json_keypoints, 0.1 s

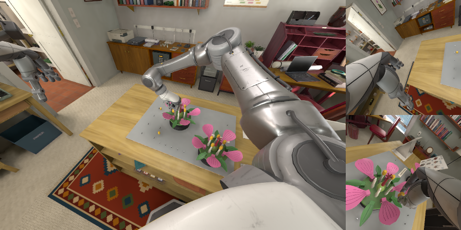R 583 -248 200, 0 0 -100, -60 -80 0, 2, tips 16 37 134, 17 62 135, 7 49 67, -11 47 60. L 587 193 483, 0 0 -100, -100 0 0, 104, tips 9 10 133, 25 -112 135, 6 -113 135, -11 -113 131. Base. Head -25 47. Camera 130 -33 694, 62 -29 -73, -42 -91 0
{"right": {"points": [583.4, -247.8, 320.2, 589.6, -239.1, 200.2, 576.5, -256.6, 200.3], "thumb": [16.4, 37.4, 133.9], "index": [17.2, 62.0, 135.2], "middle": [7.3, 48.9, 67.5], "ring": [-10.7, 47.0, 60.3]}, "left": {"points": [587.5, 192.6, 602.8, 525.4, 192.6, 482.9, 649.1, 192.6, 482.7], "thumb": [8.8, 9.9, 133.1], "index": [24.9, -112.5, 134.8], "middle": [6.5, -112.5, 135.3], "ring": [-11.4, -113.3, 131.3]}, "base": [0.0, 0.0, 0.000], "head": [-0.432, 0.818]}

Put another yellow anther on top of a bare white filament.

{"right": {"points": [590.5, -281.8, 317.8, 596.6, -274.4, 197.7, 583.4, -289.3, 197.8], "thumb": [19.7, 67.2, 120.7], "index": [22.8, 33.7, 121.2], "middle": [7.2, 48.8, 67.8], "ring": [-10.7, 46.3, 60.4]}, "left": {"points": [587.5, 192.5, 602.8, 525.4, 192.7, 482.9, 649.1, 192.7, 482.7]}, "head": [-0.433, 0.818]}
